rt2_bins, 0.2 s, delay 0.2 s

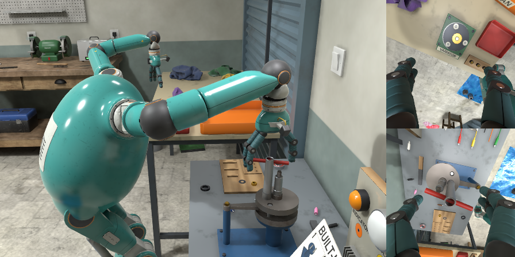R 351 -575 290, 1 0 -100, -99 15 -1, 109, tips 0 -63 145, 12 62 147, -12 63 146. L 362 499 252, 1 0 -100, 0 -100 0, 126, tips 0 75 145, 12 -74 147, -12 -74 147. Base. Camera -145 -1251 726, 35 86 -38, 92 -39 -2

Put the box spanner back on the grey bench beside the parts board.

0 129 129 129 128 128 104 34 128 128 128 128 128 128 128 128 128 128 128 128 128 128 128 0 128 128 128 128 128 128 128 128 128 128 128 128
